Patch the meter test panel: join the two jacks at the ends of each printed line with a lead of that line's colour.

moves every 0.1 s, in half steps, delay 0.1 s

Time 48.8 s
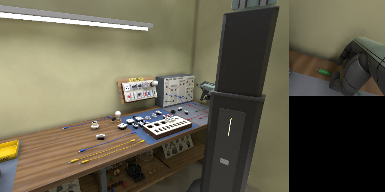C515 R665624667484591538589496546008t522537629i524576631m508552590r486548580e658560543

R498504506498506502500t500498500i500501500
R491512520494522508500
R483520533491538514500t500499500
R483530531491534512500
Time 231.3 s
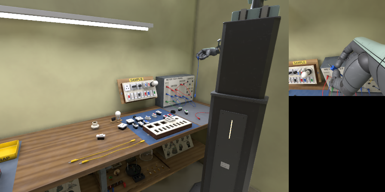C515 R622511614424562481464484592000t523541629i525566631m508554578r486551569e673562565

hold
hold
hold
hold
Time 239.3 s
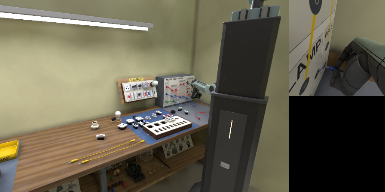C515 R642624681480592534586501550000t522541629i525566631m508553578r486551569e647568559

R498500504t502505498i501495498m500500501
Rt501504498i500496498
hold
hold
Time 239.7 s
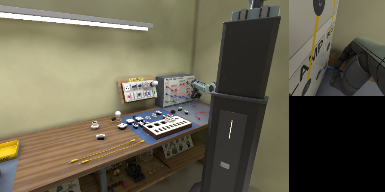C515 R642624682480592534586501551000t522541629i525566631m508553578r486551569e647567559

Ri501496498
R500500500502500500500t501505498i501494497m500500501r500500501
R500500502508498504500t502509496i502491495
R498500502510498506500t502512495i502488493m500500499r500500499
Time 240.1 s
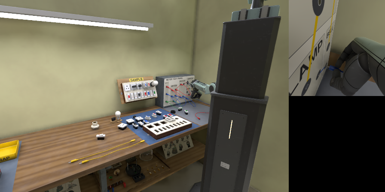C515 R642624682479591536586500551000t522541629i525566631m508553579r486551570e647568558

R498500502506498504500m500501498
R496498504504498502500t502513494m500501498r500501498
R494496506t502515493i503485491m500501498
R492496508t503517491i504483489
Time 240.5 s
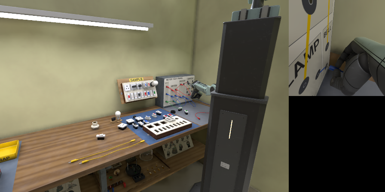C515 R642624682477589539585500552000t522542629i525566631m508554577r486551568e648570557

R489494513t504520489i505480486
R487494513t504522487i505478484
R485494513t505524486i506476482
R483494515
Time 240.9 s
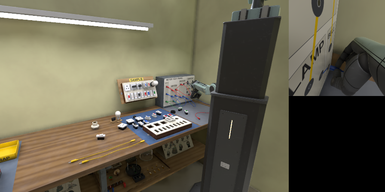C515 R641624683477589538586500552000t521543629i525566631m508554576r486552568e647568558

R483496515r500500499
R485496513
R486494511t505524485i506476482
hold
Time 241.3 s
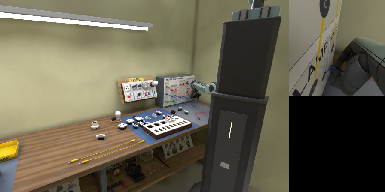C515 R640624684477589539586500552000t521543629i524567632m508554576r486552567e647567560

hold
R494496506t503516491i504483489
R498500500t501504498i501495498
R500500500t500499500i500501500
